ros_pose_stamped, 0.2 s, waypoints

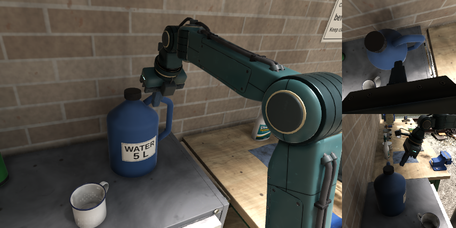R 505 19 267, 44 2 -90, 4 -100 0, 0. Camera -43 244 548, 78 -40 -47, -42 -91 7
pose: {position: {x: 0.5051, y: 0.0185, z: 0.2666}, orientation: {x: -0.974, y: -0.018, z: -0.227, w: 0.006}}
gripper: {position: 0.0000}

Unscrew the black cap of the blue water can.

pose: {position: {x: 0.5105, y: 0.0232, z: 0.2784}, orientation: {x: -0.974, y: -0.018, z: -0.228, w: 0.006}}
gripper: {position: 0.0400}
